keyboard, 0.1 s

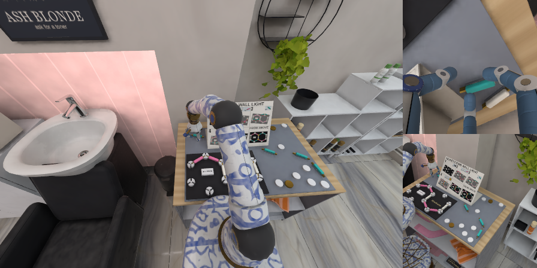R -39 667 596, 2 100 9, -45 -7 89, 41, tips 0 -28 147, 24 14 146, -24 14 146. Base. Head -4 47. Camera 748, 0 73 68, 100 0 0

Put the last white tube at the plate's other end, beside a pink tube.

> a1 w24 i1 e2
